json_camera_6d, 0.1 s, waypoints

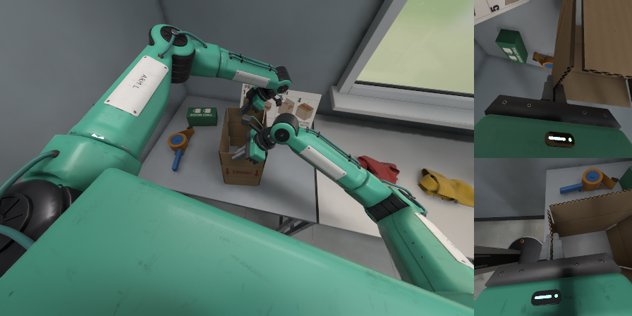R -3 -6 583, -66 37 65, 8 -83 55, 3. L 18 -209 716, -67 37 65, -8 83 -55, 3. Base. Camera 1565, 0 -55 -83
{"right": {"position": [-0.003, -0.006, 0.583], "rotation": [-0.746, -0.413, -0.523, 0.076, -0.832, 0.549], "gripper": 0.003}, "left": {"position": [0.018, -0.209, 0.716], "rotation": [0.740, 0.417, 0.527, -0.076, 0.832, -0.550], "gripper": 0.003}, "base": [0.000, 0.000, 0.000]}

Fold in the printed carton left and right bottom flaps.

{"right": {"position": [-0.004, -0.007, 0.583], "rotation": [-0.739, -0.411, -0.534, 0.069, -0.834, 0.547], "gripper": 0.000}, "left": {"position": [0.018, -0.209, 0.716], "rotation": [0.752, 0.411, 0.516, -0.074, 0.830, -0.553], "gripper": 0.000}, "base": [0.009, 0.015, -0.229]}
